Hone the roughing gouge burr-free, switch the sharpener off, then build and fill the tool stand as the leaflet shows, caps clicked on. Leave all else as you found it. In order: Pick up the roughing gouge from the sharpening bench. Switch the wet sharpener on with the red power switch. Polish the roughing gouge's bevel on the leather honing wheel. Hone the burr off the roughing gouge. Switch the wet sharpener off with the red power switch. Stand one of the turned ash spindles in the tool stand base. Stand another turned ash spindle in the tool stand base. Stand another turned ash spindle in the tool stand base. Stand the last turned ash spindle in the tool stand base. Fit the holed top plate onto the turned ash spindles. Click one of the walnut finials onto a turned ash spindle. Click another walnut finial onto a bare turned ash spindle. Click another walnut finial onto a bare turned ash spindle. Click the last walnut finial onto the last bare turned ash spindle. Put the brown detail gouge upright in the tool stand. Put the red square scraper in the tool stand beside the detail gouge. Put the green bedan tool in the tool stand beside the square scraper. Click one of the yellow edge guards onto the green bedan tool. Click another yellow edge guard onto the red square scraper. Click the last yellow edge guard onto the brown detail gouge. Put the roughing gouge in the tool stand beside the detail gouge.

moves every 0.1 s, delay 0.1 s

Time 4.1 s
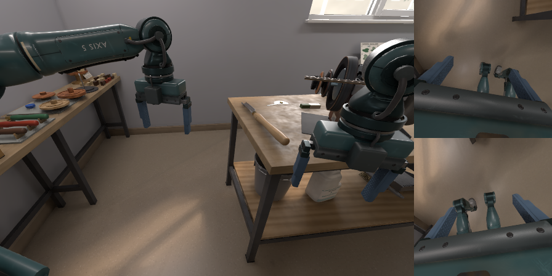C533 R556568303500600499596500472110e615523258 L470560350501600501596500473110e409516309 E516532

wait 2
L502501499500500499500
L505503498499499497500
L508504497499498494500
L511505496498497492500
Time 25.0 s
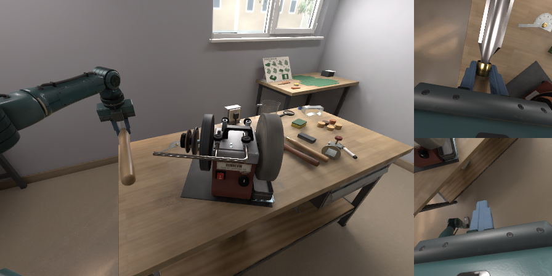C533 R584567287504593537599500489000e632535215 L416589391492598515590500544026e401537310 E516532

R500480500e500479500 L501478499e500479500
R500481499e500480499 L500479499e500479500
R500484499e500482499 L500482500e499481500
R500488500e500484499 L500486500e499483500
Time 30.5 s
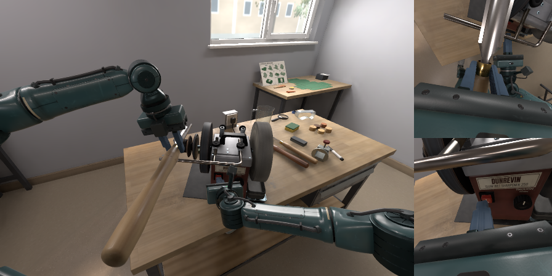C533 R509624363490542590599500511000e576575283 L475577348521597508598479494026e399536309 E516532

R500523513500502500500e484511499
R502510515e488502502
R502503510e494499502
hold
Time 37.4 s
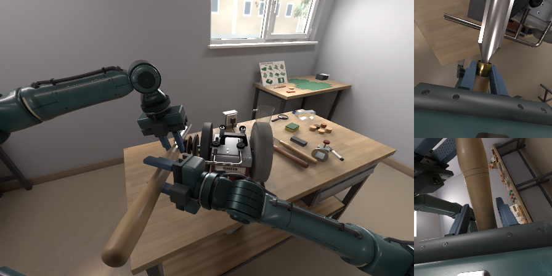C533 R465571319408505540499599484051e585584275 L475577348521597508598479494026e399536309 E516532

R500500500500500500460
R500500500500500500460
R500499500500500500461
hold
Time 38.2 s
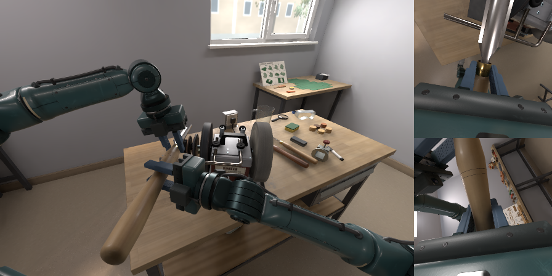C533 R465571319408505540499599484031e585584275 L475577348521597508598479494026e399536309 E516532

hold
hold
hold
hold
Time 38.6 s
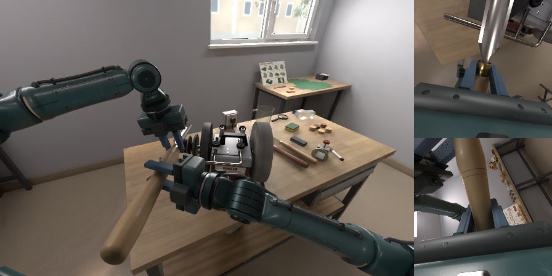C533 R465571319408505540499599483031e585584275 L475577348521597508598479494026e399536309 E516532

hold
hold
hold
hold
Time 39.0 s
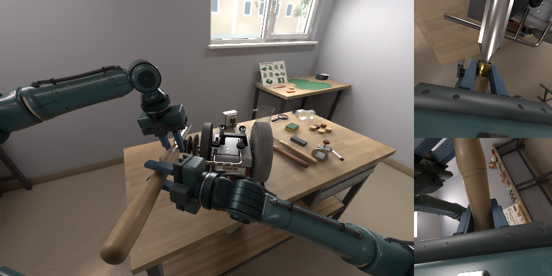C533 R465571319408505540499599483031e585584275 L475577348521597508598479494026e399536309 E516532

hold
hold
hold
hold
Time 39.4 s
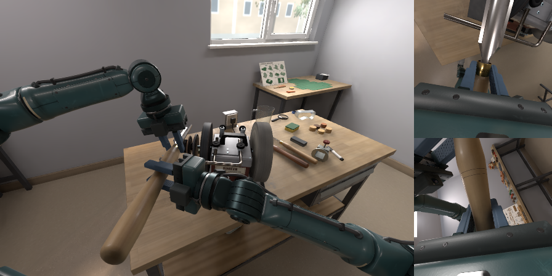C533 R465571319408505540499599483031e585584275 L475577348521597508598479494026e399536309 E516532

hold
hold
hold
hold
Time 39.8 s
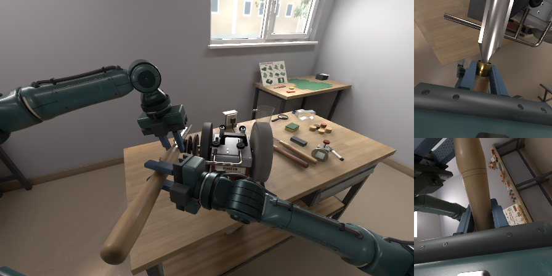C533 R465571319408505540499599483031e585584275 L475577348521597508598479494026e399536309 E516532

hold
hold
hold
hold
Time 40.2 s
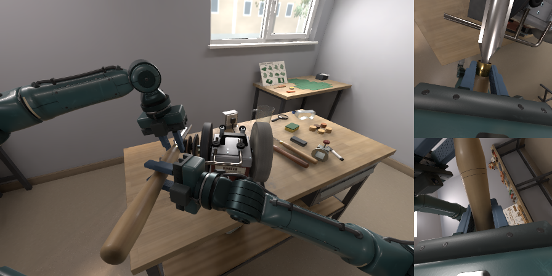C533 R465571319408505540499599483031e585584275 L475577348521597508598479494026e399536309 E516532

hold
hold
hold
hold
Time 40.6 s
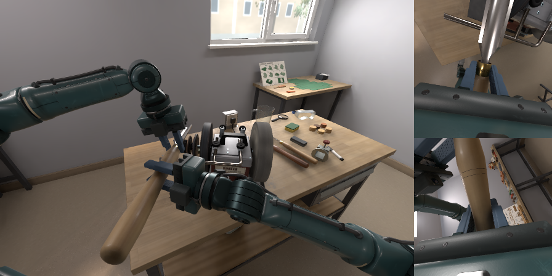C533 R465571319408505540499599483031e585584275 L475577348521597508598479494026e399536309 E516532

hold
hold
hold
hold
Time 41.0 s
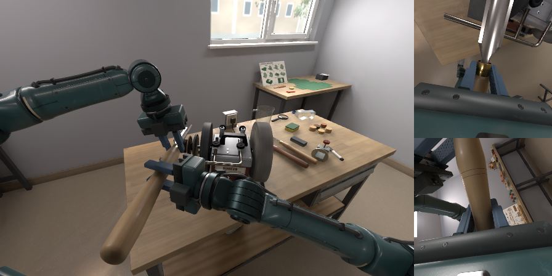C533 R465571319408505540499599483031e585584275 L475577348521597508598479494026e399536309 E516532

hold
hold
hold
hold
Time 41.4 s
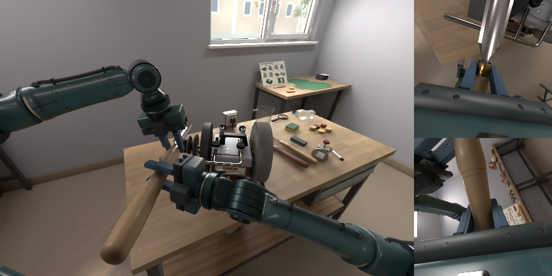C533 R465571319408505540499599483031e585584275 L475577348521597508598479494026e399536309 E516532

hold
hold
hold
hold
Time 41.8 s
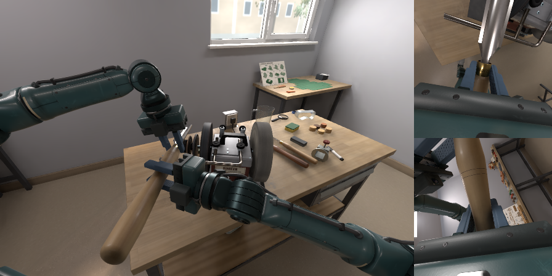C533 R465571319408505540499599483031e585584275 L475577348521597508598479494026e399536309 E516532

hold
hold
hold
hold
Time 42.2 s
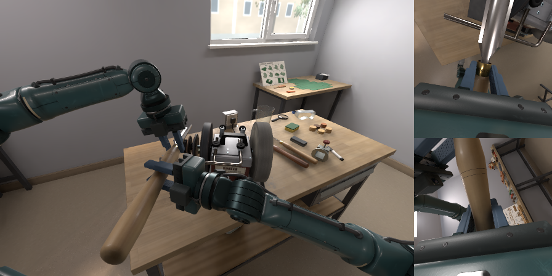C533 R465571319408505540499599483031e585584275 L475577348521597508598479494026e399536309 E516532

R500500499505500500500
R500501499508500500500 L500501500501500500522
R500499499507500499500
R500498499 L500501499499500500500
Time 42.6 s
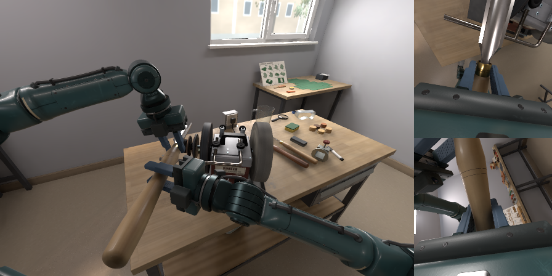C533 R465571319408503540499599489031e585585274 L475577348521597509598480494037e399536308 E516532

L500500499
hold
hold
L501500500499500499500
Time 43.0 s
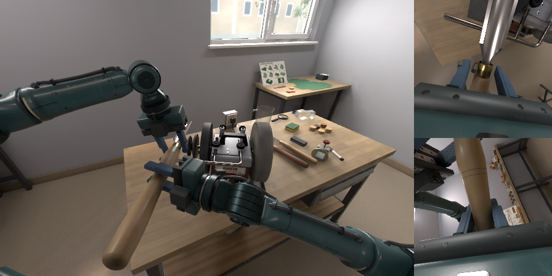C533 R465571319408504540499599489031e585585274 L475577348521597509598479494048e399536309 E516532

L503503499497500493500
L505506499495499486500
L505506500494499483500
L505505500494499482500
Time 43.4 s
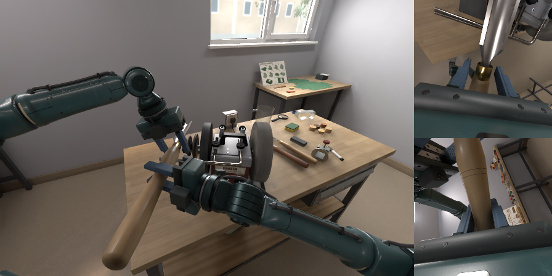C533 R465571319408504540499599489031e585585274 L477579348537593502593463497048e395540306 E516532

L504503499494499482500
L503500499494499484500
L502498499496500490500
hold
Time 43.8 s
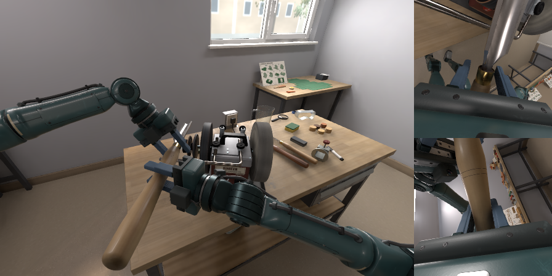C533 R465571319408504540499599489031e585585274 L478580348557582496582443501048e391544302 E516532

hold
L500500500500500500460
L500500500500500500460
L500500499500500500460
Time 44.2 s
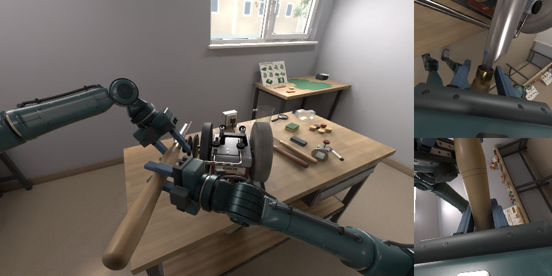C533 R465571319408504540499599489031e585585274 L478580348557582496582443501038e391544302 E516532

L500500499500500500462
hold
R500498500503500500500
hold
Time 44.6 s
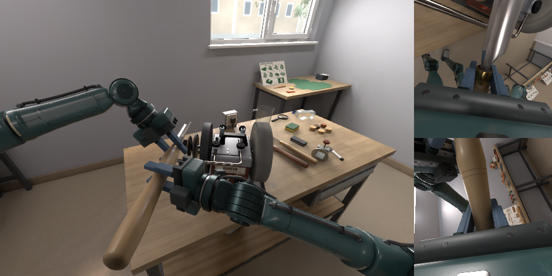C533 R465571319408503540499599488031e585585274 L478580348558582496582442501026e391545302 E516532

hold
hold
hold
R501497500 L501501498
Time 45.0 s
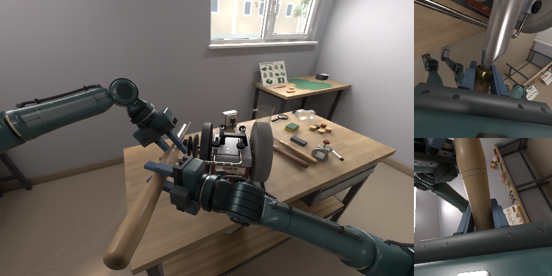C533 R465571319408503540499599489031e585585274 L478580348558582496582442501026e391545302 E516532

hold
R500497501
hold
hold
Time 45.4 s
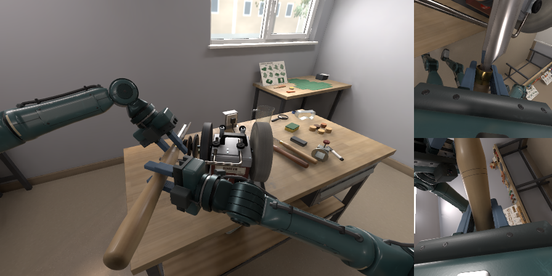C533 R465571319408504540499599488031e585585274 L478580348558582495582442501026e391545302 E516532

hold
hold
hold
hold
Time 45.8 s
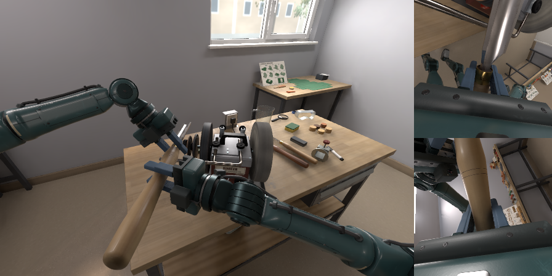C533 R465571319408504540499599488031e585585274 L478580348558582495582442501026e391545302 E516532

hold
hold
hold
hold
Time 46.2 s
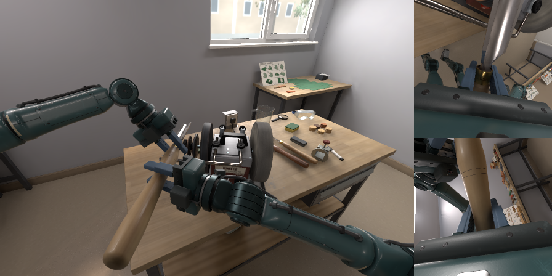C533 R465571319408504540499599488031e585585274 L478580348558582495582442501026e391545302 E516532

hold
hold
R500498500502500500515
R500499499500499500500 L501501498500499499500
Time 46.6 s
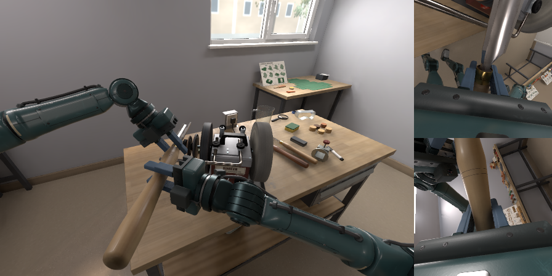C533 R465571319408504540499599488031e585585274 L478580347557582495582443501026e391545302 E516532

R505500497 L507500496500499493500
R510503496500500500500 L513497495499498487500
R512503494500501500500 L515497494498498484500
R512503493 L515497494498498483500
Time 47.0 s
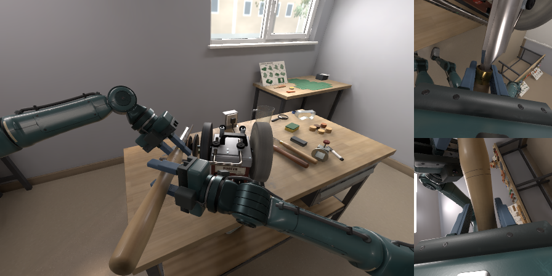C533 R468571317408503539498599488046e588585272 L483580345570571495571430504026e388548300 E516532

R512503494e512498494 L514497494498498483500
R511501494499500500500 L514496494498498483500e495505494
R511501494 L514496494497498484500e495505494
R512501494 L513496494497498484500
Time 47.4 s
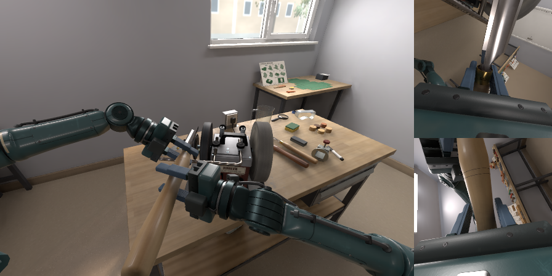C533 R474571315408504540498599487046e594584270 L490579343586551496551414508026e386551297 E516532

R512501494 L513497494498498484500
R511502494499501500500 L513497495498498484500
R511501494 L512496494497498484500
R511500495 L512496493497498484500e501522495
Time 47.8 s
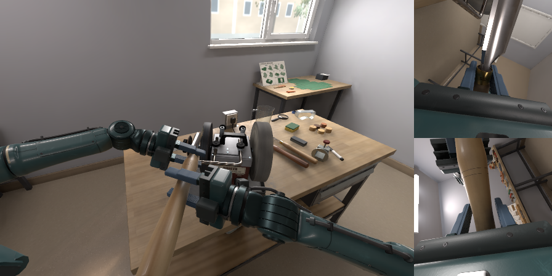C533 R479572312409504540498599486046e599584266 L496578340596528497528405512026e385557295 E516532

R511500495 L512497494498498484500e503527495
R510502494 L511499495497498484500e504529494
R508507495499501500500 L508503496497498487500e505529493
R506512497 L506508497498498490500e506527493
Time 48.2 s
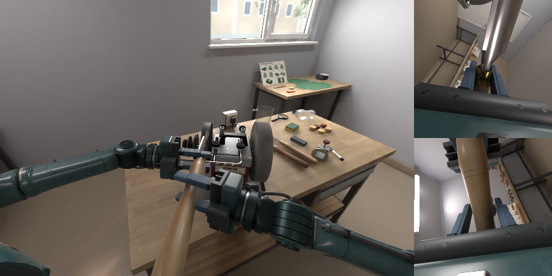C533 R483574310409505541498599485046e603584262 L500579338600506500506401516026e387570292 E516532

R504509498 L503506498e504517495
L501502499e501505498
Le500499501
R499500500500500500460
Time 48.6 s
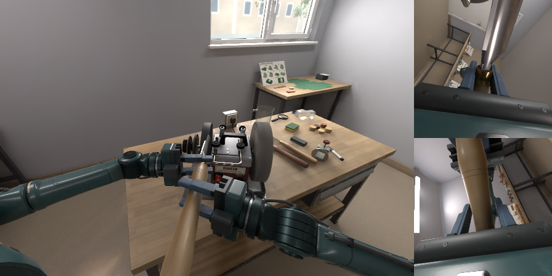C533 R484576309409505541498599485046e603585260 L501581338600501501501401517026e388574291 E516532

R499499500500500500460
R500500500500500500460
hold
hold
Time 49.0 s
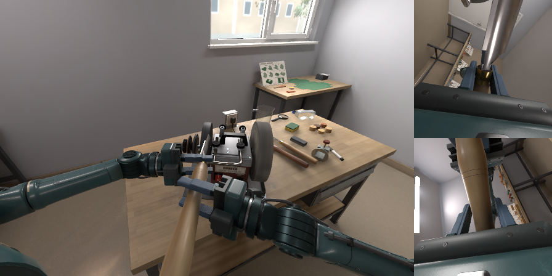C533 R484576309409505541498599485041e603585260 L501580337600501501501401517026e388574291 E516532

R500500500500500500460
hold
hold
hold
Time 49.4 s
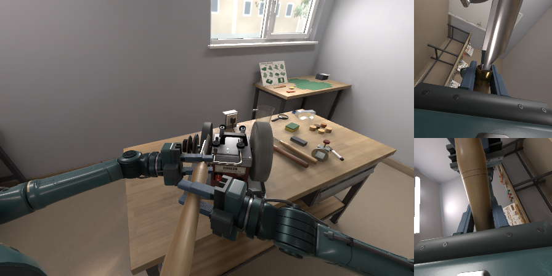C533 R484576309409505541498599484031e603585260 L501580338600501501501401516026e388574291 E516532

hold
hold
hold
hold
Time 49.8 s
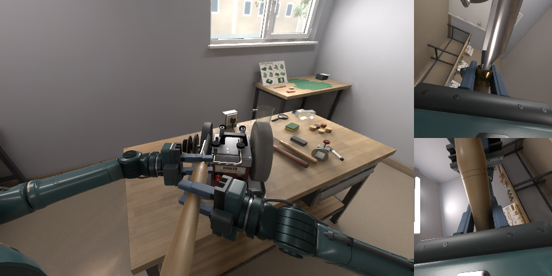C533 R484576309409505541498599484031e603585260 L501580338600501501501401516026e388574291 E516532

hold
hold
hold
R500501500 L500498499
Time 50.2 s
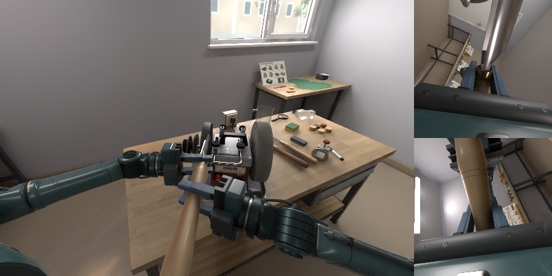C533 R484576309409505541498599484031e603585260 L501580338600501501501401516026e388574291 E516532

hold
hold
hold
hold
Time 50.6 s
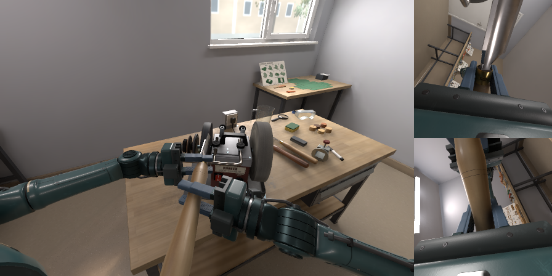C533 R484576309409505541498599484031e603585260 L501580338600501500501401515026e388574291 E516532

hold
hold
hold
hold
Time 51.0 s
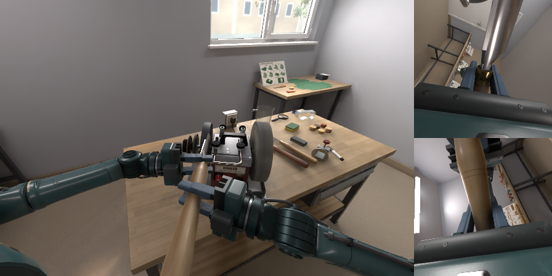C533 R484576309409505541498599484031e603585260 L501580338600501500501401515026e388574291 E516532

hold
hold
hold
R501505498501500499500 L501503498498500499500
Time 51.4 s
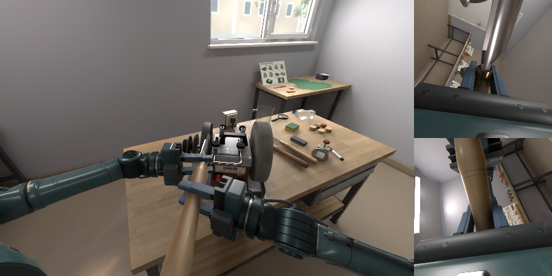C533 R484576309409505541498599484031e603585260 L501580338600501500501401515026e388574291 E516532

R501510497501499498500 L501507497498500498500
R500508498 L500506499e502509496
R500504501 L500503501e503508497
R500503501 L500501502e502505499
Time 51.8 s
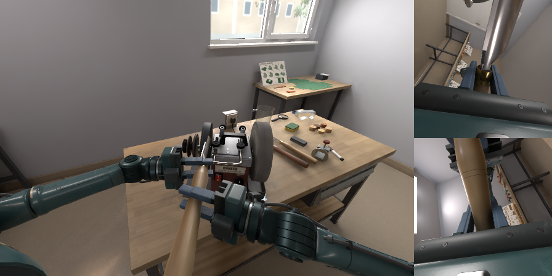C533 R484579309409506541500599485031e604585260 L502583337600499500499401515026e389578290 E516532

R500503501500500500500 L500502502498500500500e502505499
R500502501 Le501504499
R500501501 L500502502
hold
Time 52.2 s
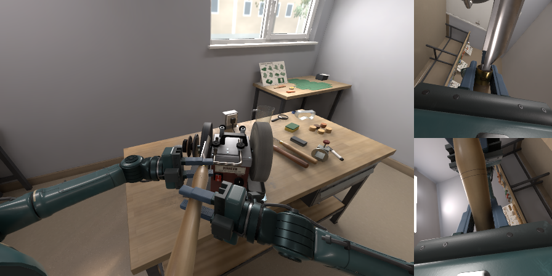C533 R484580309409506541500599486031e604585260 L502583338600499500499401515026e390580290 E516532

R500500501
hold
hold
hold
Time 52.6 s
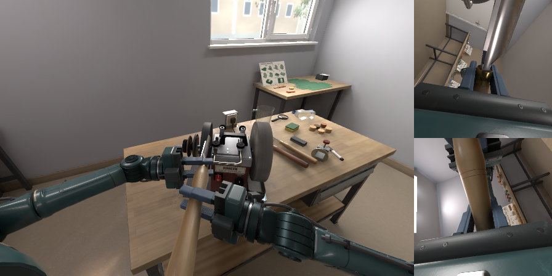C533 R484580309409506541500599485031e604585260 L502583338600499500499401515026e390580290 E516532

hold
hold
hold
hold
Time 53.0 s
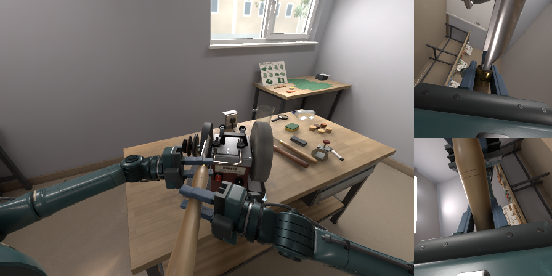C533 R484580309409506541500599485031e604585260 L502583338600499500499401515026e390580290 E516532

hold
hold
hold
hold
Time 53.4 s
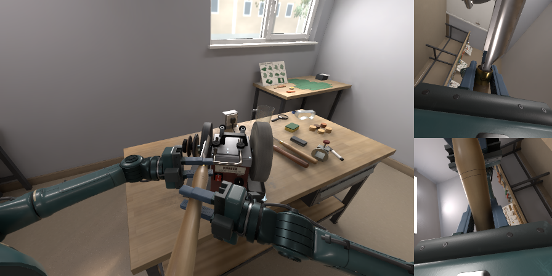C533 R484580309409506541500599485031e604585260 L502583338600499500499401515026e390580290 E516532

hold
hold
hold
hold
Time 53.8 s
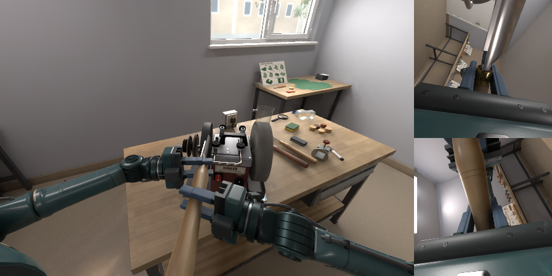C533 R484580309409506541500599485031e604585260 L502583338600499500499401515026e390580290 E516532

hold
hold
hold
hold
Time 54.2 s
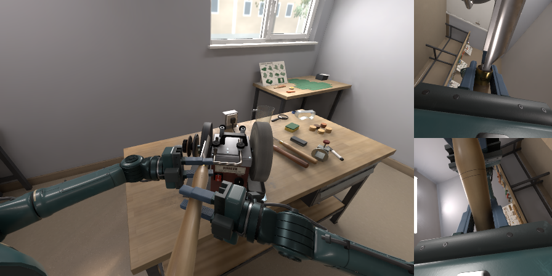C533 R484580309409506541499599485031e604585260 L502583338600499500499401515026e390580290 E516532

hold
hold
hold
hold
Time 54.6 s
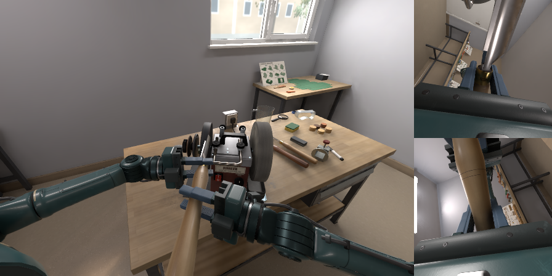C533 R484580309409506541499599485031e604585260 L502583338600499500499401515026e390580290 E516532

hold
hold
hold
hold
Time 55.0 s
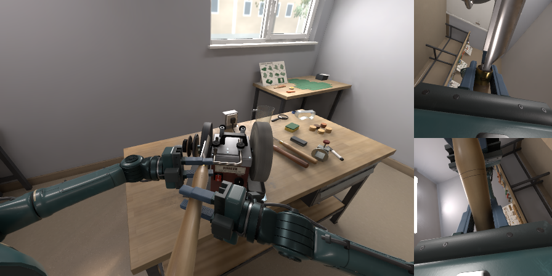C533 R484580309409506541499599485031e604585260 L502583338600499500499401515026e390580290 E516532

hold
hold
hold
hold
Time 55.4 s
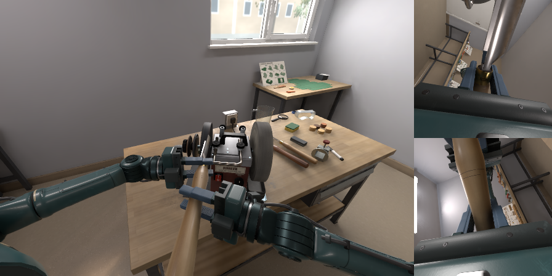C533 R484580309409506541499599485031e604585260 L502583338600499500499401515026e390580290 E516532

hold
hold
hold
hold
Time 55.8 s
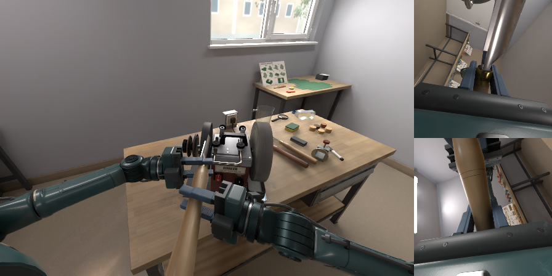C533 R484580309409506541499599485031e604585260 L502583338600499500499401515026e390580290 E516532

hold
hold
hold
hold
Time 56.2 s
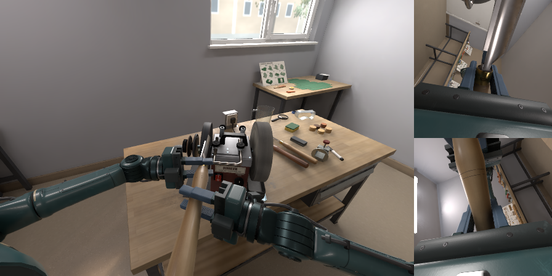C533 R484580309409506541499599485031e604585260 L502583338600499500499401515026e390580290 E516532

hold
hold
hold
hold
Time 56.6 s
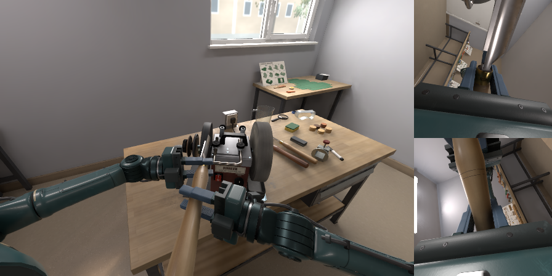C533 R484580309409506541499599485031e604585260 L502583338600499500499401515026e390580290 E516532

hold
hold
hold
hold
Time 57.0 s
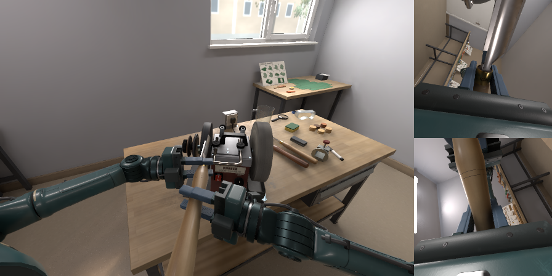C533 R484580309409506541499599485031e604585260 L502583338600499500499401515026e390580290 E516532

hold
hold
hold
hold
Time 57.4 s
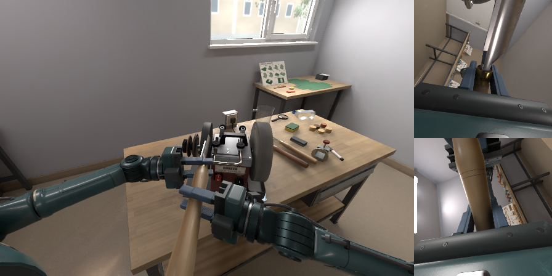C533 R484580309409506541499599485031e604585260 L502583338600499500499401515026e390580290 E516532

hold
hold
hold
hold
